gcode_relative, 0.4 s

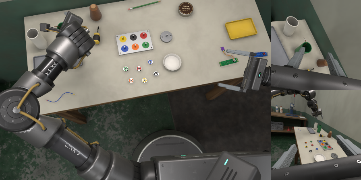R 421 -104 228, 29 95 -7, 88 -24 42, 110. L 643 475 218, 68 39 -62, 72 -54 45, 60. Camera 168 237 974, 25 -2 -97, -6 -100 1

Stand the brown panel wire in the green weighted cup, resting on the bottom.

T2 G91 G1 X-9.4 Y-4.9 Z15.0 A0.0 B-0.3 C-0.3 S109.9
